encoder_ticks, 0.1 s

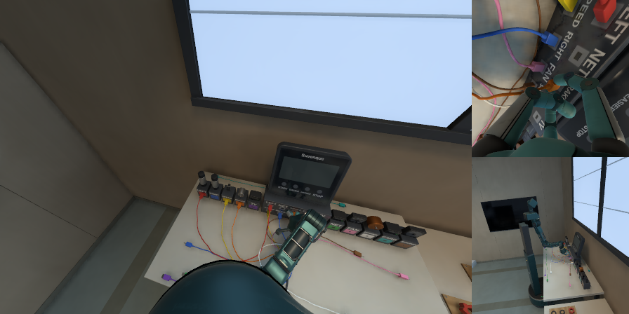R joints 55 14 94 5 -105 -29, 398 -341 94, 65 -26 -71, 63 -34 70, 25, tips 0 30 106, 13 8 149, -15 8 149. Torso joints 830. Base. Head -8 45. Camera 106 -9 848, 70 -10 -71, -14 -99 0
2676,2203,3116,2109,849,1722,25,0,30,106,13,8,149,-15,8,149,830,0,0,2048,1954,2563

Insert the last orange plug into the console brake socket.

2646,2213,3097,2074,881,1740,10,0,29,106,-6,-4,137,6,-3,137,830,0,0,2048,1954,2563
